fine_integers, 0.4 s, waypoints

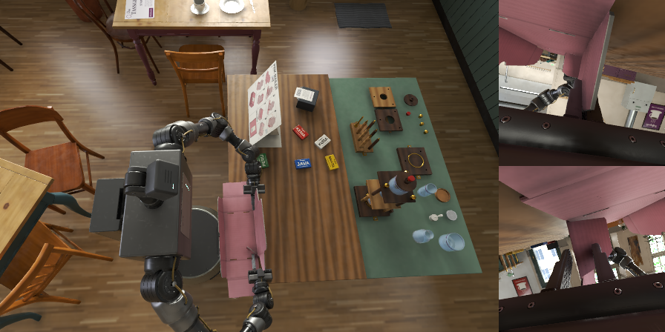R 414 -163 834, -3 94 -33, -100 -1 6, 31. L 416 78 851, 0 -95 -31, 100 0 -1, 3. Base. Camera 308 -255 2249, 6 38 -92, 100 -6 4
41433,-16264,83362,-14419,14894,10933,3078,41578,7814,85070,14385,14471,-10492,290,0,0,0

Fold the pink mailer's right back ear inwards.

41559,-16334,83322,-14415,14897,10930,0,41577,7813,84646,14511,14449,-10393,17,-7,0,1
